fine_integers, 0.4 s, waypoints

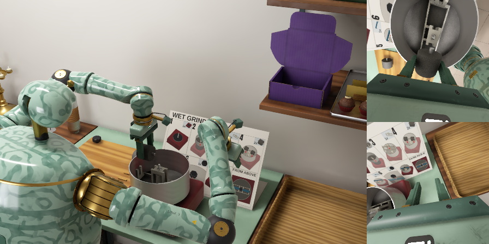R 529 -384 289, 57 -1 -82, -3 -100 0, 36. L 472 -65 250, 1 -1 -100, -99 -13 -1, 55. Base. Camera -576 -970 1133, 71 50 -49, 57 -82 -2
52916,-38363,28904,29945,-439,9362,3599,47243,-6517,24998,-23652,20676,-182,5454,0,0,0

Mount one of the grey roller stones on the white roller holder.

52896,-38347,28922,29943,-439,9366,3599,46977,-6227,20079,-23819,20639,-62,4433,5,-5,0
